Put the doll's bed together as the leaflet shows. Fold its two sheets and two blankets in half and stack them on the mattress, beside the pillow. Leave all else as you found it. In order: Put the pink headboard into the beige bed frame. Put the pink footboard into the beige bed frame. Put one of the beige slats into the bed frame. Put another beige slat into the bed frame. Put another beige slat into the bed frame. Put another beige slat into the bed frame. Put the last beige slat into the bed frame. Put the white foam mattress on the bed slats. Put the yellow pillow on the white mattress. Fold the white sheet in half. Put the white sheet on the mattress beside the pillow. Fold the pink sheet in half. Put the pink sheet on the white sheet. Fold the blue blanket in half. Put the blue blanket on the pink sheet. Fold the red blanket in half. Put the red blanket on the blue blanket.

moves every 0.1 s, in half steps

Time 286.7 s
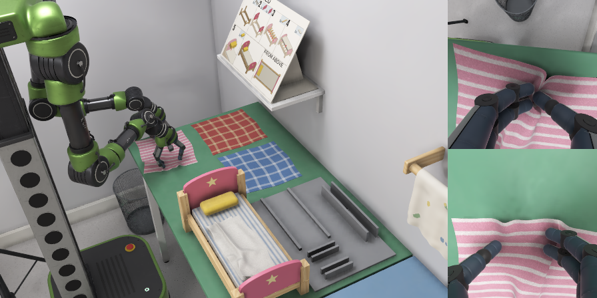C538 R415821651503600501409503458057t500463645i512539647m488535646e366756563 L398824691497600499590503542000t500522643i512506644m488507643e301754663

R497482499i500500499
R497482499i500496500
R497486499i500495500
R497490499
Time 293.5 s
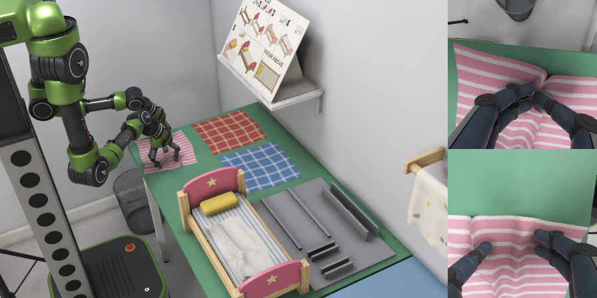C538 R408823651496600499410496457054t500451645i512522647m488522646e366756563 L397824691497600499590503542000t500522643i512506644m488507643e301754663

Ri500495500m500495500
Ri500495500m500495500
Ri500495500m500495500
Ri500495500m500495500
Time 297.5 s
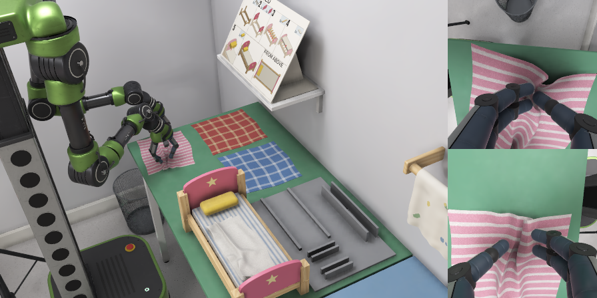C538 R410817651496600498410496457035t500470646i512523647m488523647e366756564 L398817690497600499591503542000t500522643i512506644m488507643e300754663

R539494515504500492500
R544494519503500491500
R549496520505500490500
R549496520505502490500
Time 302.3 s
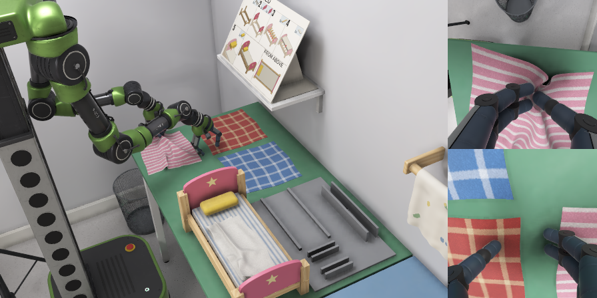C538 R453822669513599506410514458056t500463646i512536647m488536647e382753588 L398817690497600499591503542000t500522643i512506644m488507643e300754663

R490492495 L500502500
R482488491 L502506499
R477488487 L502508499
R474490485 L502510499
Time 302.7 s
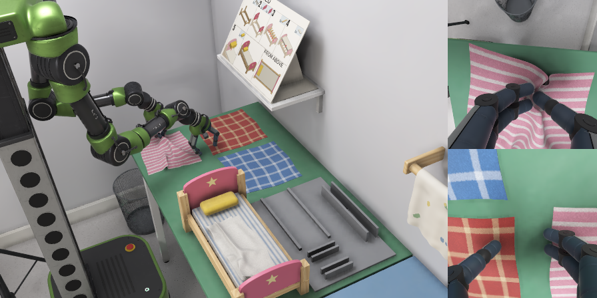C538 R450820668513599506410514458056t500463646i512536647m488536647e380754586 L398818691497600499591503542000t500522643i512506644m488507643e300754663

R472496486 L502510499
R475504487 L503510501500498500500
R478508490 L503508501
R485510492 L502506499
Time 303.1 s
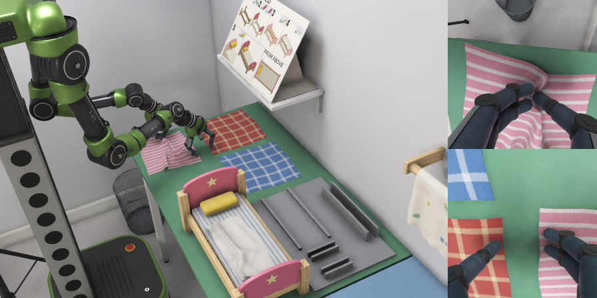C538 R446821666513599506410514458056t500463646i512536647m488536647e378755583 L398820691497600499591504542000t500522643i512506644m488507643e301754663

R490508495
L499502498
R497502497
hold
hold
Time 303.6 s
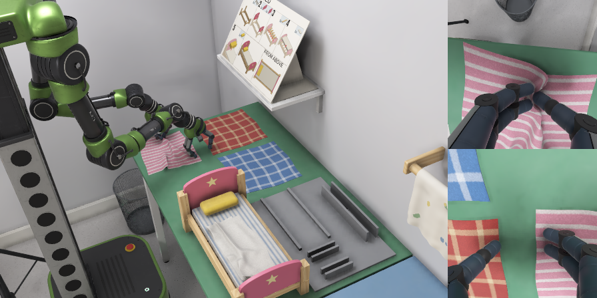C538 R445822666513599506410514458055t500463646i512535647m488536647e377755583 L399821691497600498590504542000t500522643i512506644m488507643e301754663

hold
R497502499i500501500
R499506498
R500506500
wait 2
R499504498502502499500i500502500
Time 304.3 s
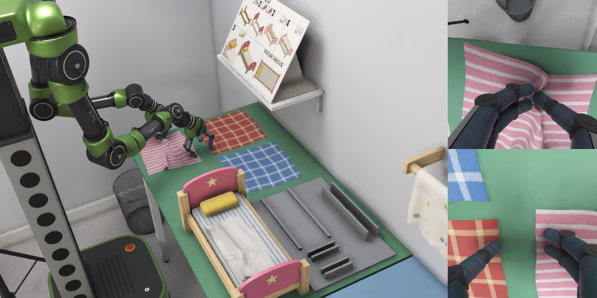C538 R445822666512599506410513458056t500463646i512536646m488536646e377755583 L398820691497600499590503542000t500522643i512506644m488507643e301754663

hold
R497502499
R497502499
hold
Ri500502501
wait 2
R500502500m500500501 L500498500
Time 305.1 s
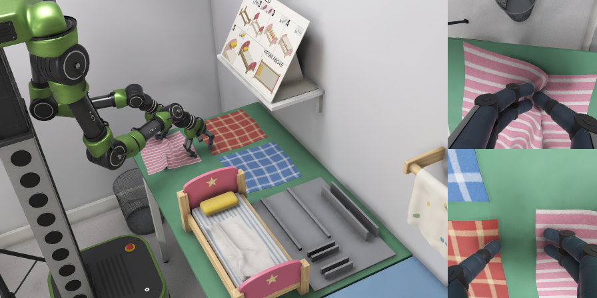C538 R445822666512599506410514459056t500463646i512536646m488536646e377755583 L399820691497600499590503542000t500522643i512506644m488507643e301754663

R501502502
R505502503 L503498501
R508504506 L504500501
R511504509 L507500502
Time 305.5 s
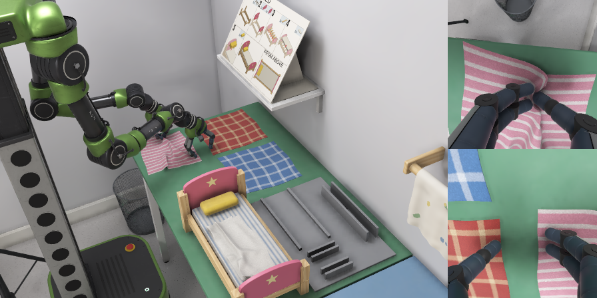C538 R446822666512599506410513458058t500463646i512538647m488539647e378755584 L399820691497600499590503542000t500522643i512506644m488507643e302754663

R514504510 L509500501
R515504512i500498500m500496500 L509500503
R517504513m500494500 L509500503
R516504511i500495500 L508500504
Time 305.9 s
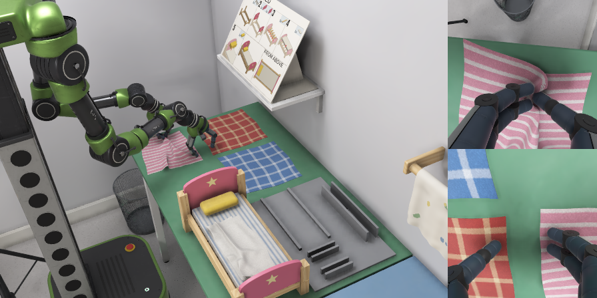C538 R448822668511599506410513458060t500463646i512541647m488539647e379754586 L401820691497600499590503542000t500522643i512506644m488507643e303755664

R516504511i500494500m500493499 L507500502
R516504510i500492500m500494499 L507500502
R513504508501500497500i500489500m500498500 L507498502
R511504507i500488500m500502500 L507498502
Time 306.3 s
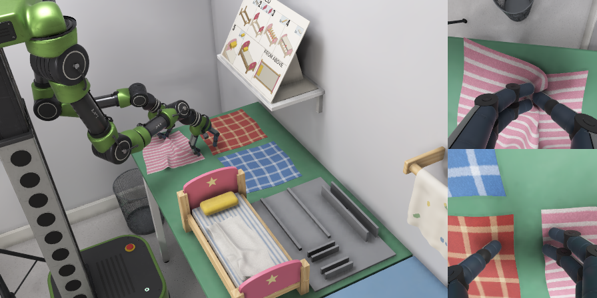C538 R450822669511599506410513459057t500463646i512542647m488533647e381753588 L402820692497600498590503542000t500522643i512506644m488507643e305755664

R508504504i500487500
Ri500487500 L502500499
R504504501i500488499
Ri500488499
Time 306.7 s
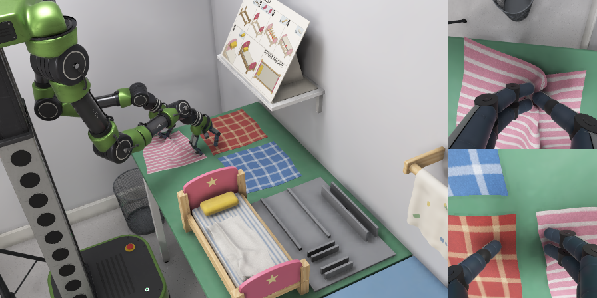C538 R451822670511599506410513459055t500463646i512534646m488536646e382753589 L402820692497600498590503542000t500522643i512506644m488507643e305755664

hold
Ri500498500
Ri500506501
R499500498t500501500m500497501
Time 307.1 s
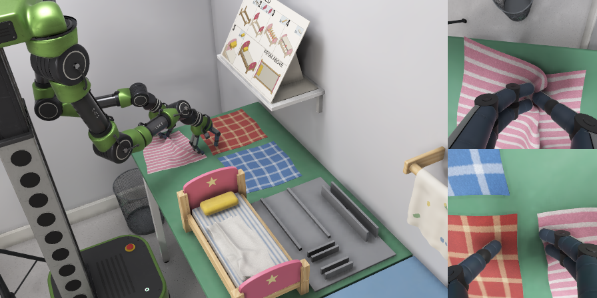C538 R451822670512599506410513459054t500463646i512531647m488537646e382753589 L403820692497600498590503542000t500522643i512506644m488507643e305755664

R494498496
R489492493499500498500i500503500m500496501
R482486489498500501500i500503500
R472480486i500501500
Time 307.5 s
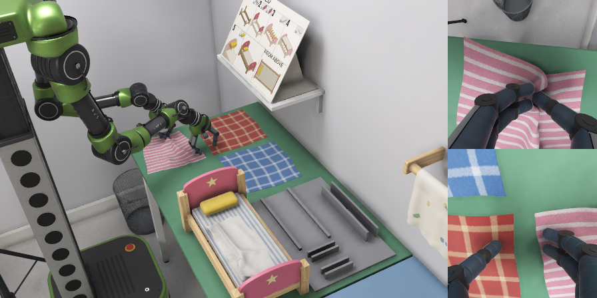C538 R450821669512599505410513459054t500464646i512535647m488534647e381754587 L403821692497600498590504542000t500522643i512506644m488507643e305755664

R462476481497498503500m500501500
R455478479497498505500
R450482476497500505500
R446486476496500508500
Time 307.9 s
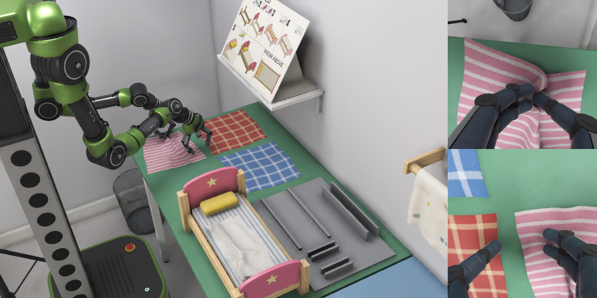C538 R442817666509599504410510458054t500464646i512535647m488535647e377755583 L402820692497600498590504542000t500522643i512506644m488507643e305755664

R443490474496500508500
R443494474496500508500
R443498473496500508500
R443502473
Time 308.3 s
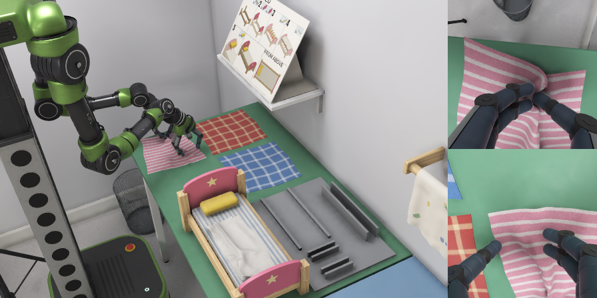C538 R432817661505600502410505458054t500464646i512535647m488535647e373756578 L403820692497600498590504542000t500522643i512506644m488507643e305755664

R444506472497500505500
R445512474497500505500
R450518476497500505500
R455522479497500505500
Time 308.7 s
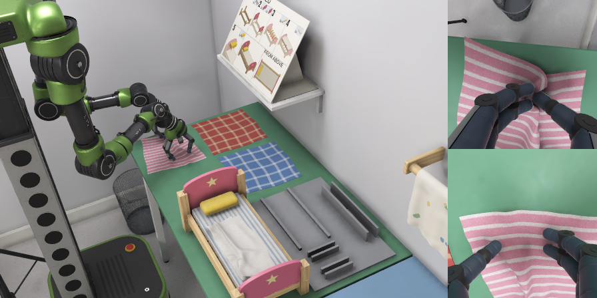C538 R423819657502600501409503458054t500464646i512535647m488535647e370756572 L402820692497600498590503542000t500522643i512506644m488507643e305755664

R462524481
R470522485
R477518489
R487510494
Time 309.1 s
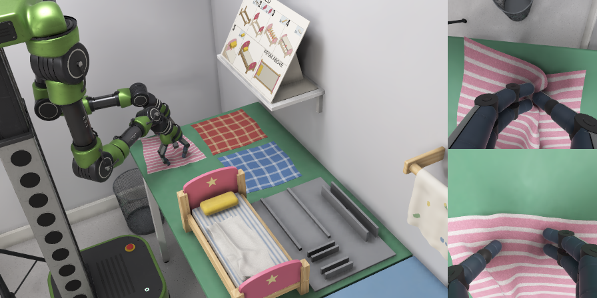C538 R419822655501600500409501458054t500464646i512535647m488535647e368757569 L403820692497600498590504542000t500522643i512506644m488507643e305755664

hold
hold
R497500499
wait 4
R499502498499500503500m500501499
R500506500
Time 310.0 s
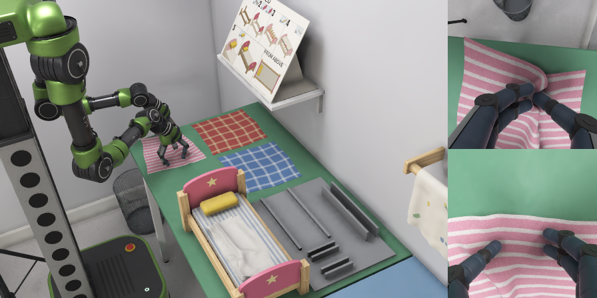C538 R418823655501600500409501458054t500464646i512535647m488534647e368757569 L403820692497600498590504542000t500522643i512506644m488507643e305755664

R500508500499500504500
R502510499499500503500
R500508500
R499506498
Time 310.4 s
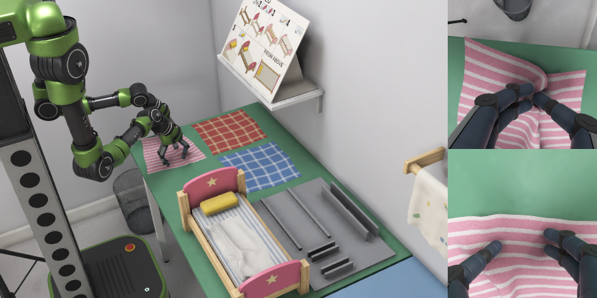C538 R419823655500600499409499458054t500465645i512536647m488536646e369756570 L402820692497600499590503542000t500522643i512506644m488507643e305755664

Rt500499500
hold
hold
Rm500499501
Rt500499501
Rt500498501i500498500
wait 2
Rt500508500i500492500m500491500
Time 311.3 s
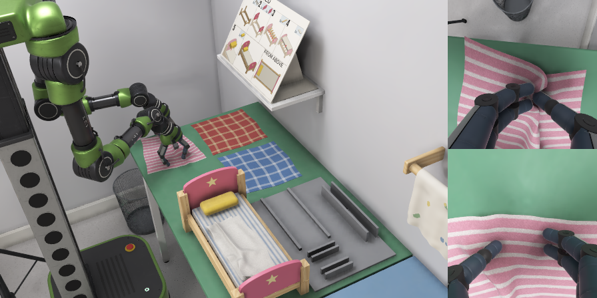C538 R419823655499600499409499458054t500464645i512535647m488535647e369756570 L402820692497600499590503542000t500522643i512506644m488507643e305755664

Rt500512500i500488500m500488500
Rt500509500i500488500m500492500
R499506498t500509498i500494499m500492498
Rt500519494i500489496m500484496
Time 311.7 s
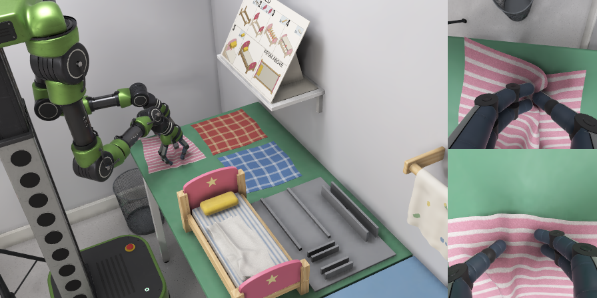C538 R419823655500600499410499457039t500470646i512523647m488530647e369756570 L402820692497600499590503542000t500522643i512506644m488507643e305755664

Rt500526490i500484494m500479494
Rt500522492i500485495m500483495
Rt500511496i500490497m500488497
Rt500501502i500497501m500496501
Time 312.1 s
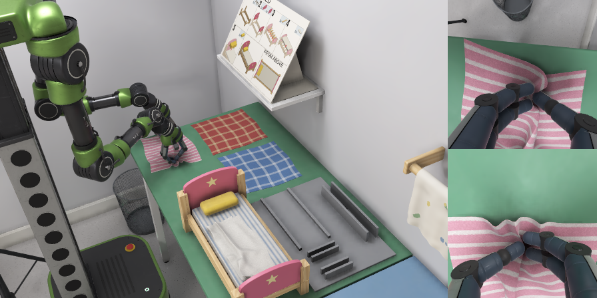C538 R419824655499600499409499458000t500494637i512509642m488510642e369757570 L403820692497600498590504542000t500522643i512506644m488507643e305755664

Rt500496504i500500502m500501502
Rt500495504i500501502m500502502
Rt500495504i500502502m500503502
Rt500495503i500502502m500503502
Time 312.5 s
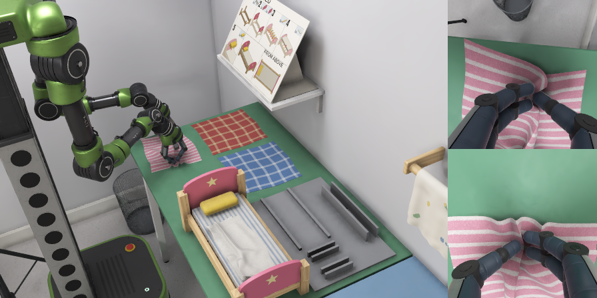C538 R419824655499600499409499458005t500489643i512510644m488512644e369756570 L403820692497600498590504542000t500522643i512506644m488507643e305755664

Ri500502502m500503502
Rt500497502
Ri500503501
R497502499
Ri500502501
Rt500502500i500498500m500498500
Rt500510496i500492498m500492498
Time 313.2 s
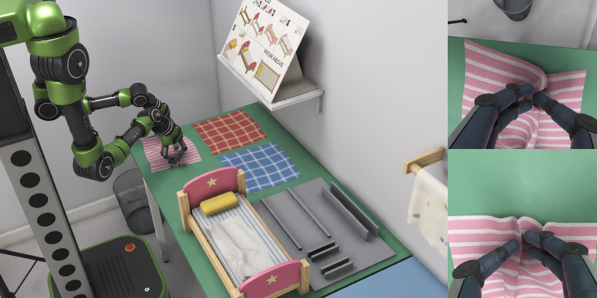C538 R419824655499600499409499458006t500488644i512511645m488512645e369756570 L403820692497600499590503542000t500522643i512506644m488507643e305755664

Rt500517491i500486494m500486494
Rt500517491i500485494m500485494
Ri500487494
hold
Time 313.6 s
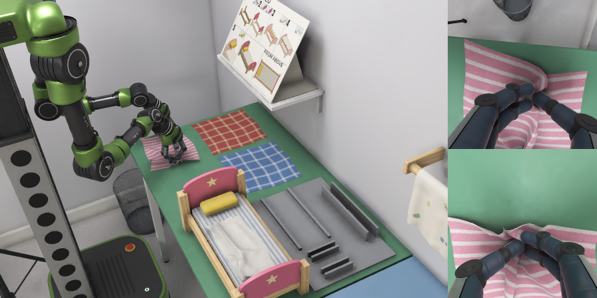C538 R419824655499600499409499458000t500494641i512506644m488508644e369756570 L403820692497600498590504542000t500522643i512506644m488507643e305755664

hold
Rt500514493
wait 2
R499498498 L497496499
R499494498 L497492499
R499486498 L497486499
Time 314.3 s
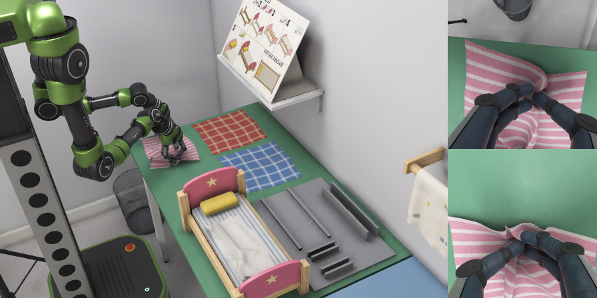C538 R419823655499600499409499458000t500494642i512506644m488508644e369757570 L402820692497600498590503542000t500522643i512506644m488507643e305755664

R499478498 L497480499
R502470499502500499500m500488495 L496476499
R502464499t500514493 L496470499501502497500
R504458499 L494466500
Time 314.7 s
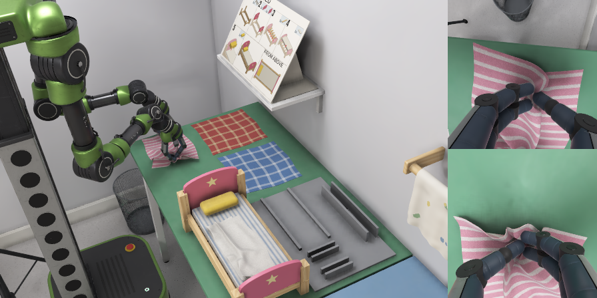C538 R419819655499600500409499458000t500494641i512506644m488507644e368757569 L402816692497600499591503542000t500522643i512506644m488507643e304755664

R504456499i500488495 L494462500
R504454501 L494462500501500497500
R504454501 L493460498
R504452501i500487494 L493462498501500497500
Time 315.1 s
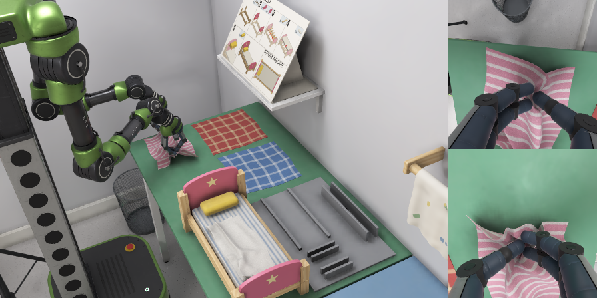C538 R420812655499600500409499458000t500494642i512506645m488507644e368757569 L401810692499600499591502542000t500522643i512506644m488507643e302754663

R504456501 L495464497
R504464501 L495470497
R502474499 L497478497
L497486499
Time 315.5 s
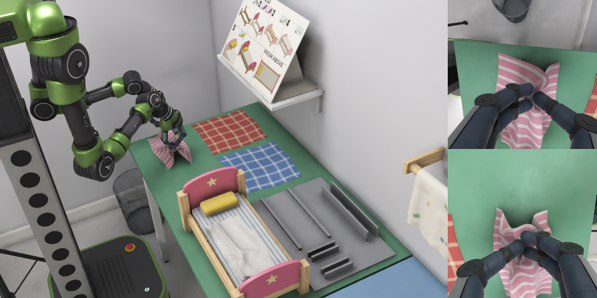C538 R421806656499600500409499458000t500494642i512506645m488507644e369756570 L401805692499600500591501542000t500522643i512506644m488507643e302754663

hold
R499498498
hold
hold
R499494498 L499494498
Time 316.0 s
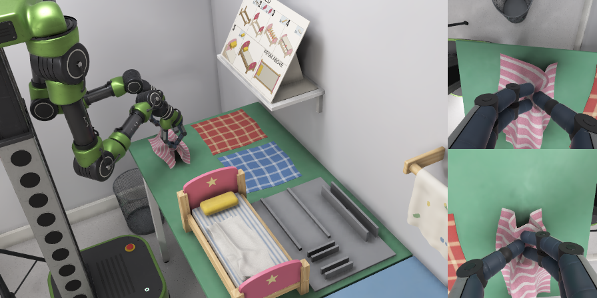C538 R421805656499600500409499458000t500494642i512506645m488507644e369756570 L401804692499600500591501542000t500522643i512506644m488507643e302754663

R502486499 L501486497
R504472499502502499500 L504472499501500497500
R508458497 L508460497
R512448498 L512448498
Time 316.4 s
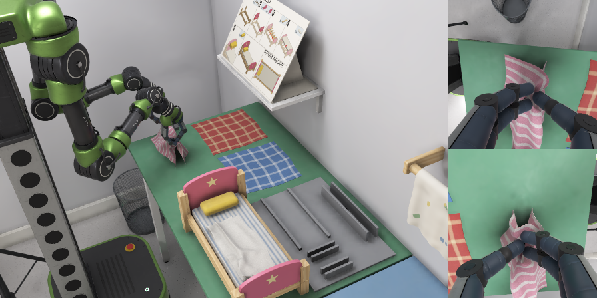C538 R422800655499600500409500458000t500494642i512506645m488507644e369756571 L402800692500600500591500542000t500522643i512506644m488507643e302754663

R518442496499500498500 L518442496
R527440498 L524440496500498500500
R532440496 L532442496
R539444498 L539444498
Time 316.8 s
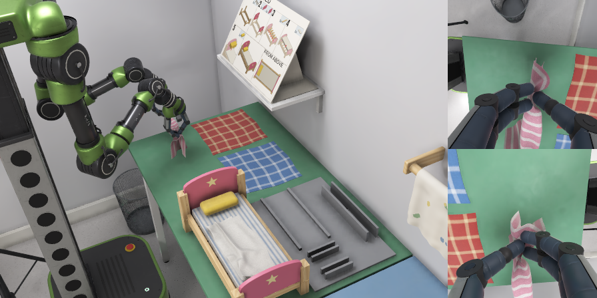C538 R427790655500600500409500458000t500494642i512506645m488507644e371756574 L406790692500600500591500542000t500522643i512506644m488507643e307755665

R543446496 L543446496
R547448495 L547448495
R549448494 L549450494
R551452496 L551452496
